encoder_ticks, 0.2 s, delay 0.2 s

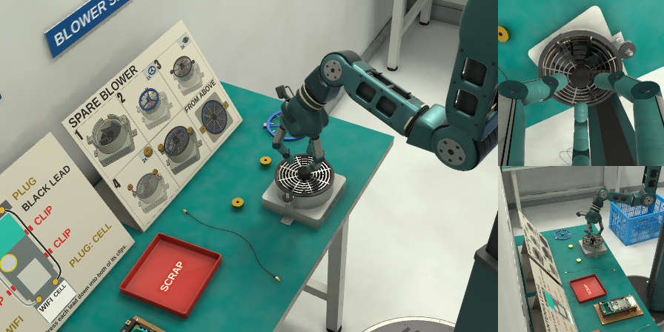R joints -12 -7 109 27 -73 137, 376 109 122, 0 0 -100, -59 -81 0, 39, tips 0 -28 152, 24 14 152, -24 14 152. Torso joints 837. Camera -400 712 1076, 61 -36 -70, -57 -82 -7
1916,1973,3294,2354,1220,3603,39,0,-28,152,24,14,152,-24,14,152,837

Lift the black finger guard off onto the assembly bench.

1913,1970,3281,2355,1235,3599,39,0,-27,152,24,14,152,-24,13,152,837
